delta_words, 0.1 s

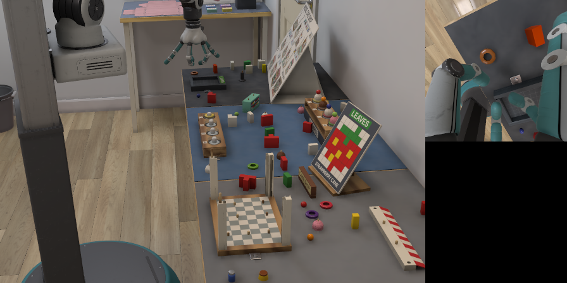R -90 697 2257, 0 100 -1, 33 -1 -95, 42, tips 0 -29 133, 110 -36 131, 17 23 133, -17 23 133, -108 -35 133. Base. Camera 756, -1 42 91, 100 3 0

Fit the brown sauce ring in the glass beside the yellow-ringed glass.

R left 4 down 5 away 35 ccw 1 open 1i503499496m500500500r500500500l496498496 B500500500
